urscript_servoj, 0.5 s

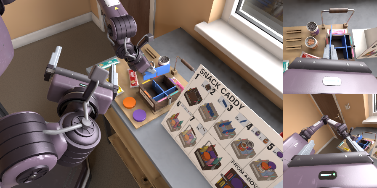R joints 79 47 -54 90 -62 60 -98, 478 -50 506, -31 94 -17, 88 21 -43, 110. L joints 89 49 -108 101 -71 -40 -1, 558 308 138, 46 35 -81, 62 -79 0, 3. Torso joints 735. Base. Camera 689 -402 894, -15 60 -79, 97 24 0
servoj([1.3811, 0.8236, -0.9431, 1.5763, -1.0903, 1.0525, -1.7162]) # right
rq_move(0) # right
servoj([1.5517, 0.8588, -1.8828, 1.7585, -1.2323, -0.6948, -0.0220]) # left
rq_move(249) # left
set_torso([0.735])
set_base([0.000, 0.000, 0.0000])

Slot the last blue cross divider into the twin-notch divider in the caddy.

servoj([1.3779, 0.8259, -0.9400, 1.5804, -1.0889, 1.0516, -1.7146]) # right
servoj([1.5502, 0.6436, -1.9281, 1.6105, -1.3644, -0.6362, 0.2840]) # left
rq_move(255) # left
set_base([0.000, 0.000, -0.0001])
